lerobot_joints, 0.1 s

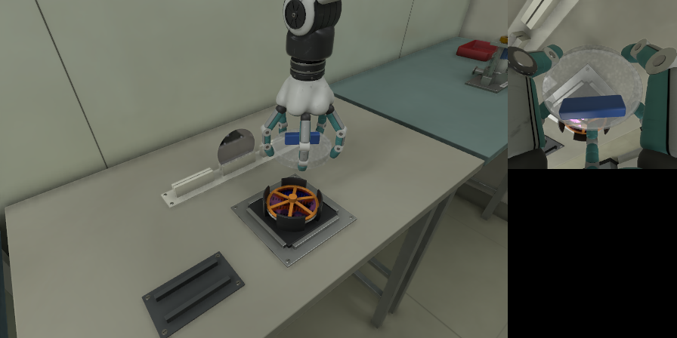R joints -7 41 110 0 28 -170, 551 64 90, 1 0 -100, -100 4 -1, 114, tips 0 -66 147, 62 -21 146, 38 52 147, -38 52 147, -62 -21 147. Torso joints 823. Base. Camera 159 421 440, 67 -41 -62, -54 -84 -4
{"j1.pos": -7.4, "j2.pos": 41.5, "j3.pos": 109.9, "j4.pos": -0.2, "j5.pos": 28.1, "j6.pos": -170.0, "grip.pos": 72, "thumb_x.pos": 0.0, "thumb_y.pos": -66.2, "thumb_z.pos": 146.9, "index_x.pos": 62.4, "index_y.pos": -20.7, "index_z.pos": 146.5, "middle_x.pos": 38.3, "middle_y.pos": 52.0, "middle_z.pos": 146.6, "ring_x.pos": -37.9, "ring_y.pos": 51.5, "ring_z.pos": 146.6, "little_x.pos": -61.5, "little_y.pos": -20.9, "little_z.pos": 146.6, "t1.pos": 822.9, "forward.pos": 0.0, "left.pos": 0.0, "turn_left.pos": 0.0}

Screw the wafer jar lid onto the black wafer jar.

{"j1.pos": -12.6, "j2.pos": 39.8, "j3.pos": 115.0, "j4.pos": 0.7, "j5.pos": 24.9, "j6.pos": -169.6, "grip.pos": 62, "thumb_x.pos": 0.0, "thumb_y.pos": -49.2, "thumb_z.pos": 145.9, "index_x.pos": 32.4, "index_y.pos": -10.8, "index_z.pos": 142.5, "middle_x.pos": 21.4, "middle_y.pos": 28.9, "middle_z.pos": 143.6, "ring_x.pos": -20.7, "ring_y.pos": 27.6, "ring_z.pos": 142.6, "little_x.pos": -32.6, "little_y.pos": -10.8, "little_z.pos": 142.6, "t1.pos": 822.9, "forward.pos": -0.1, "left.pos": 0.0, "turn_left.pos": 0.0}
